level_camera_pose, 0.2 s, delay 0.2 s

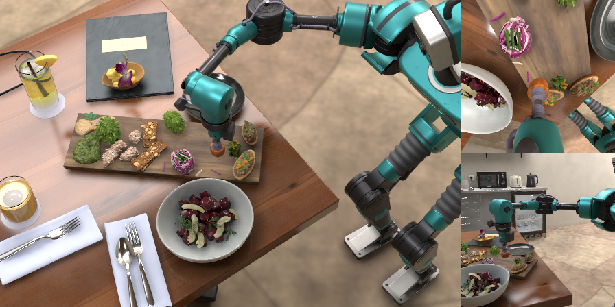R -38 1303 896, 0 100 0, 26 0 97, 0. Camera 1397, 0 83 56, 100 0 0
R490826474500600500526500597000

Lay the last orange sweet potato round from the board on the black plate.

R490825479
